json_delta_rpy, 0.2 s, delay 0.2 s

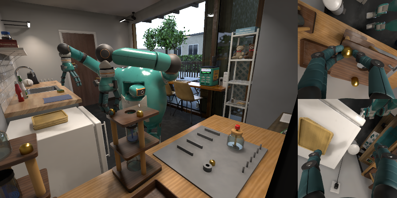R 249 -421 1157, 0 -1 -100, 0 100 -1, 126, tips 0 -75 146, 12 74 147, -12 74 147. L 526 77 1100, 0 -1 -100, -98 20 0, 18, tips 0 19 145, 12 -17 146, -12 -15 146. Base. Camera 1029 420 1315, -91 -31 -28, -31 95 -5

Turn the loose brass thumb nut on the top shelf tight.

{"left": {"rotation": {"roll": 0.0, "pitch": 0.0, "yaw": -2.6}, "grip": 0.02}}
